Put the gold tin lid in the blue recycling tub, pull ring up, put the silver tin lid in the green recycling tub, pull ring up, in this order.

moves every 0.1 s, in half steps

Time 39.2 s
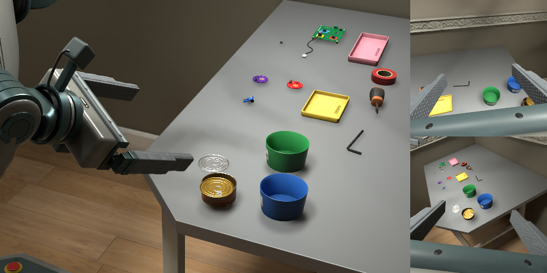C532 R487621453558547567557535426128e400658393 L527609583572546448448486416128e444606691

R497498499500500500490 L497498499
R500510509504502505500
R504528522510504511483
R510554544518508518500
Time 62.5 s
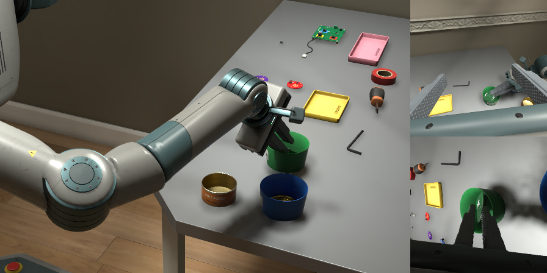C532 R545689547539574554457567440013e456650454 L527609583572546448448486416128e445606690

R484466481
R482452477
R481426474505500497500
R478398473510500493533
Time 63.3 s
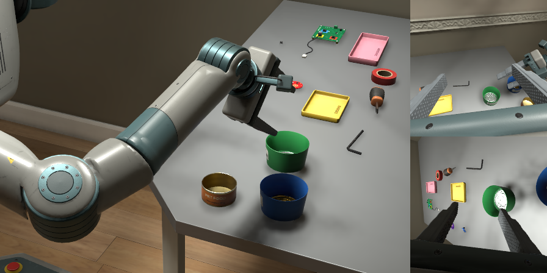C532 R540661539545565562463576447080e453644440 L527609583572546448448486416128e444606691

R488432490512500492500
hold
hold
hold
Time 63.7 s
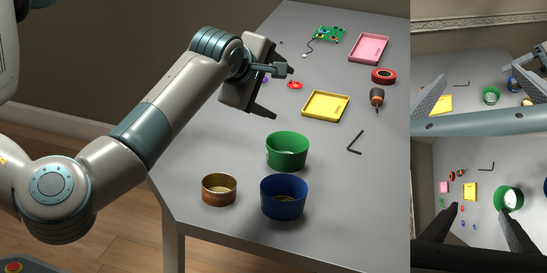C532 R539653538547560565465580451080e452642436 L527609583572546448448486416128e444606691

hold
hold
hold
hold
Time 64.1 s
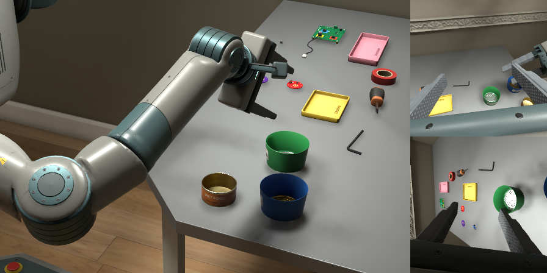C532 R539653538547560565465580451080e452642436 L527609583572546448448486416128e444606691

hold
hold
hold
hold
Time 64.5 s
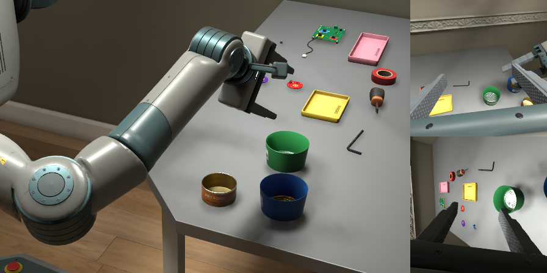C532 R539653538547560565465580451080e452642436 L527609583572546448448486416128e444606691

done
